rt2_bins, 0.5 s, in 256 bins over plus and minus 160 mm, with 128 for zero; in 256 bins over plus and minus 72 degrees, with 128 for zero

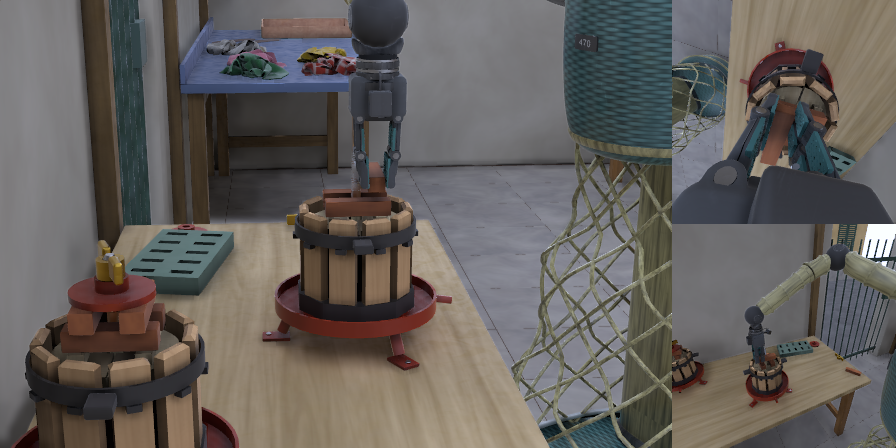R 722 162 1002, 0 1 -100, 93 -38 0, 25. Base. Camera 1421 1436 1363, -42 -86 -29, -90 44 0

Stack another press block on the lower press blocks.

0 128 127 114 128 128 128 255 128 128 128
